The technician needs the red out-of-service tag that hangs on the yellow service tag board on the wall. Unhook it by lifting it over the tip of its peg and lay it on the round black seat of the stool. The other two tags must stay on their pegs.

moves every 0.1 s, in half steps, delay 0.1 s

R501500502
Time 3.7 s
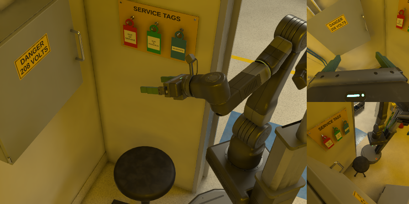C545 R500706476419537545556531576110e619673505

R497504512502504499500
R490510530506512498500
R480518551510520497500
R475524568512526496500
R472528577515530497500
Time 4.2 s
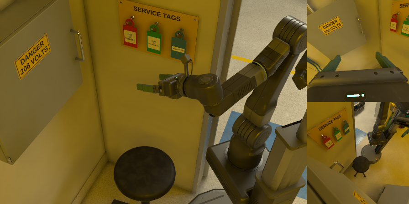C545 R497708484424536555565526572110e617672501

R473530582516532495500
R473530582516532495500
R474528583516532495500
R475528585516532495500
R475528585516532495500
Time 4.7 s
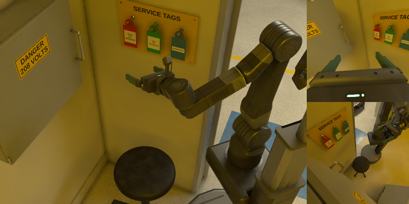C545 R490716505446528579584514553110e604670490

R475528585516532495500
R475530585516532495500
R476532586516532495500
R477530588518532497500
R477530588518532497500
